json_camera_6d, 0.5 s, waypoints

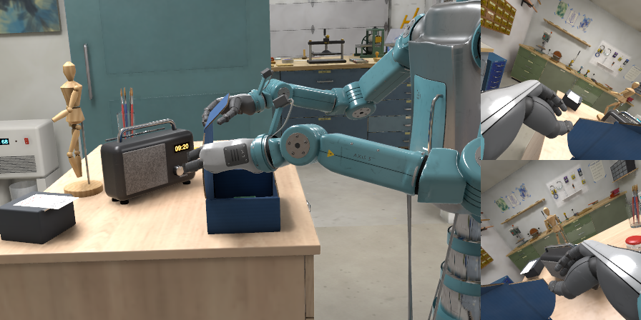R -69 -104 1398, -40 56 -73, -90 -8 43, 22, tips 15 29 124, 21 66 125, 4 65 126. L -67 1 1000, -40 13 91, 90 -14 41, 22, tips 15 -29 124, 21 -66 125, 4 -66 125. Base. Camera 439, -4 -97 -25
{"right": {"position": [-0.069, -0.104, 1.398], "rotation": [-0.184, -0.825, -0.534, -0.900, -0.077, 0.430], "gripper": 0.022, "thumb": [0.015, 0.029, 0.124], "index": [0.021, 0.066, 0.125], "middle": [0.004, 0.065, 0.126]}, "left": {"position": [-0.067, 0.001, 1.000], "rotation": [-0.184, -0.981, 0.064, 0.900, -0.142, 0.412], "gripper": 0.022, "thumb": [0.015, -0.029, 0.124], "index": [0.021, -0.066, 0.125], "middle": [0.004, -0.066, 0.125]}, "base": [0.000, 0.000, 0.000]}

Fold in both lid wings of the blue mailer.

{"right": {"position": [-0.069, -0.097, 1.382], "rotation": [-0.188, -0.818, -0.543, -0.899, -0.079, 0.431], "gripper": 0.018, "thumb": [0.015, 0.032, 0.124], "index": [0.021, 0.063, 0.125], "middle": [0.004, 0.061, 0.126]}, "left": {"position": [-0.069, -0.001, 1.016], "rotation": [-0.185, -0.981, 0.064, 0.899, -0.143, 0.414], "gripper": 0.019, "thumb": [0.015, -0.031, 0.124], "index": [0.021, -0.063, 0.126], "middle": [0.004, -0.064, 0.126]}, "base": [0.000, 0.000, 0.000]}
